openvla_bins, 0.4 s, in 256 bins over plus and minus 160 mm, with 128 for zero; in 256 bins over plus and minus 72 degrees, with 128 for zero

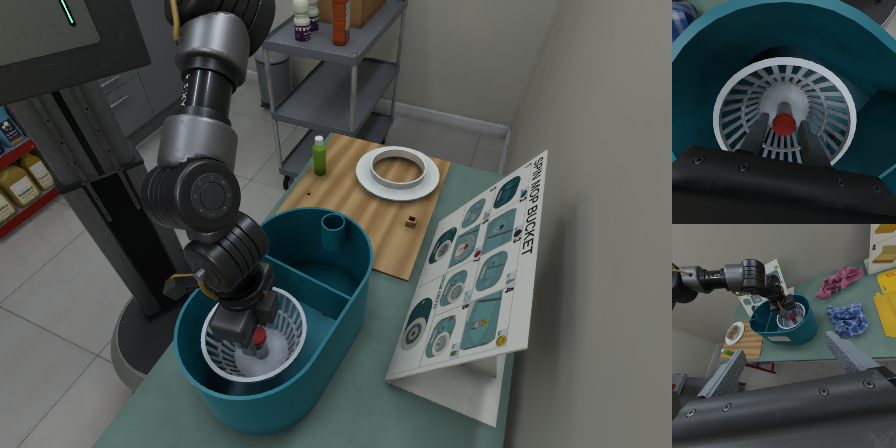R -466 -27 357, 83 34 44, -15 90 -42, 110. L -126 171 608, 0 68 74, 23 -72 66, 42. Base. Camera 705, 0 -68 -74

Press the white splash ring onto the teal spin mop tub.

128 128 128 128 128 128 255 128 110 108 128 128 128 96 128 128 128
